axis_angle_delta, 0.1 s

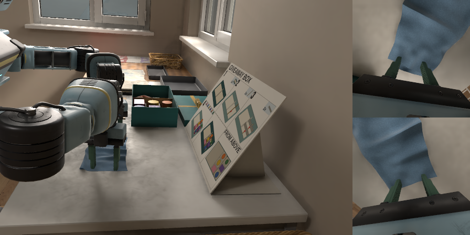R 485 -67 14, 0 1 -100, 99 -17 0, 53. L 487 129 14, 0 1 -100, -98 -18 0, 51. Base. Camera 552 -815 444, 15 92 -35, 99 -14 7

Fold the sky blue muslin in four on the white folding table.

right position: 0.0 0.5 -0.2; rotation: 0.06 0.96 0.26 0.3
left position: 0.0 -0.4 -0.1; rotation: -0.33 0.71 -0.62 0.1
base: 0.0 0.0 0.0
